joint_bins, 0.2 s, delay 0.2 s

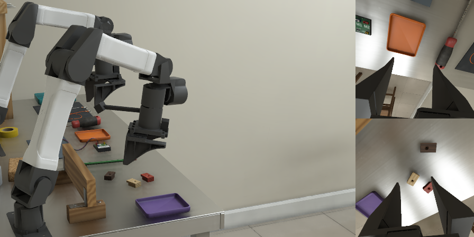R joints 18 23 89 74 83 44, 345 -153 77, -13 8 -99, 45 89 1, 60. L joints 1 22 80 77 91 3, 392 295 112, 2 2 -100, -3 100 2, 75. Camera -150 -1511 593, 41 87 -28, 91 -42 0

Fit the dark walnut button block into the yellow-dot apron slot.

136 128 134 122 125 146 204 128 128 128 128 128 128 255
